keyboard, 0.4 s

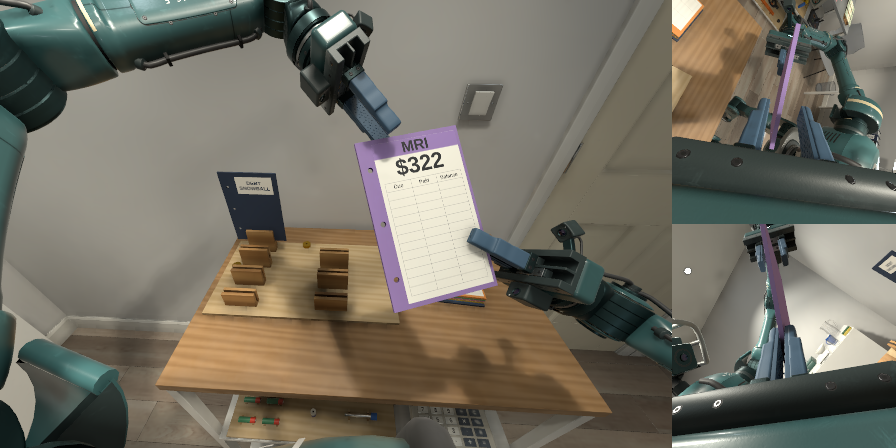R 182 214 251, -89 -40 24, -10 67 74, 4. L 60 99 332, 64 63 -45, 12 -65 -75, 32. Base. Head 17 37. Camera 1337, 0 60 80, 100 0 0

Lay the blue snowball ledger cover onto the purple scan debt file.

R> d38 f46 w41 k10 e6 l1 x4 L> a34 f1 w27 i3 e1 j1
